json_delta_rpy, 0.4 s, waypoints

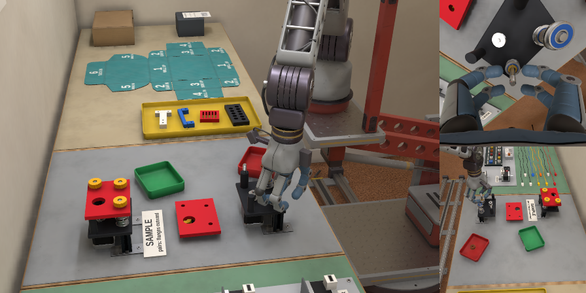R 575 541 871, 0 -1 -100, -73 -68 1, 27, tips 19 -22 131, 18 22 130, -18 21 130, -18 -21 130. Camera 839 1392 1502, -14 -86 -50, -99 16 0

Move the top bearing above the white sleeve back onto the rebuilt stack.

{"arm": {"position": {"x": -0.1, "y": -3.9, "z": 43.9}, "rotation": {"roll": 0.1, "pitch": 0.0, "yaw": -0.7}, "thumb": {"thumb_x": 0.0, "thumb_y": -0.1, "thumb_z": 0.1}, "index": {"index_x": 0.0, "index_y": -0.2, "index_z": 0.1}, "middle": {"middle_x": 0.0, "middle_y": 0.1, "middle_z": -0.1}, "ring": {"ring_x": 0.0, "ring_y": -0.1, "ring_z": -0.1}}}
